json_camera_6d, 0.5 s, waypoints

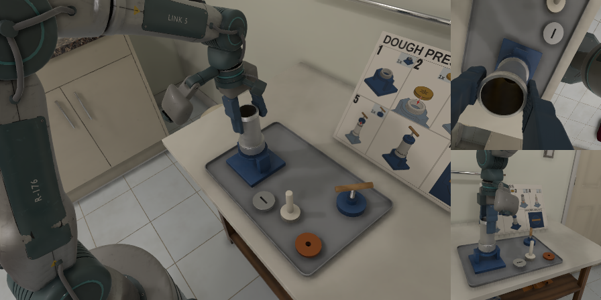R 35 -58 778, 17 70 69, -78 53 -34, 60. Camera 676, -18 -69 -70
{"arm": {"position": [0.035, -0.058, 0.778], "rotation": [0.606, 0.480, -0.634, -0.776, 0.529, -0.342], "gripper": 0.060}}

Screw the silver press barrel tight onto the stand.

{"arm": {"position": [0.034, -0.079, 0.801], "rotation": [-0.490, 0.676, -0.550, -0.856, -0.255, 0.449], "gripper": 0.050}}
